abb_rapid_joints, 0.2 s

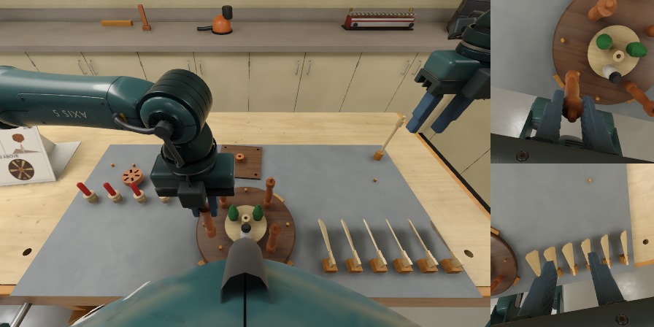R joints 116 66 -98 104 -76 102 -140, 420 -333 291, 0 0 -100, -1 -100 0, 36. L joints 94 31 -88 129 -84 92 -81, 304 71 192, 0 0 -100, 1 -100 0, 20. Torso joints 474. Base. Head 0 47. Camera 109 0 522, 68 0 -73, 0 -100 0
T_ROB_R: MoveAbsJ [115.6,65.8,-97.9,104.4,-76.0,102.3,-140.2], vmax, fine, tool0;
T_ROB_R: g_MoveTo 36.4;
T_ROB_L: MoveAbsJ [94.4,30.8,-87.6,128.6,-84.2,91.5,-81.3], vmax, fine, tool0;
T_ROB_L: g_MoveTo 20.4;
Set_torso [474.1];
Set_base [0.0,0.0,0.0];
Set_head [0.0,47.0];

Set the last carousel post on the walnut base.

T_ROB_R: MoveAbsJ [115.0,66.1,-98.2,105.0,-76.4,101.5,-140.0], vmax, fine, tool0;
T_ROB_L: MoveAbsJ [89.6,28.0,-90.9,129.5,-91.2,89.1,-78.3], vmax, fine, tool0;
T_ROB_L: g_MoveTo 0.3;
Set_torso [480.9];
